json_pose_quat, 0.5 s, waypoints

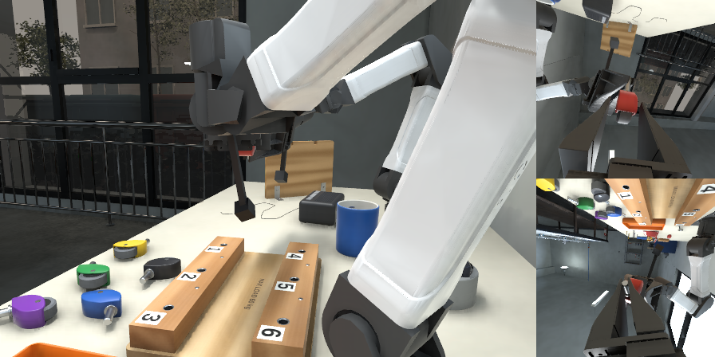R 320 -27 191, 20 95 -23, -95 13 -29, 9. L 310 22 215, 24 -97 -5, 97 24 -3, 46. Camera 75 564 265, 33 -93 -18, -94 -34 1
{"right": {"position": [0.320, -0.027, 0.191], "rotation": [0.534, -0.581, 0.528, 0.314], "gripper": 0.009}, "left": {"position": [0.310, 0.022, 0.215], "rotation": [0.534, 0.439, 0.577, -0.434], "gripper": 0.046}}

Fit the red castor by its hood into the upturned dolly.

{"right": {"gripper": 0.000}, "left": {"position": [0.314, 0.007, 0.214], "rotation": [0.534, 0.439, 0.577, -0.436]}}
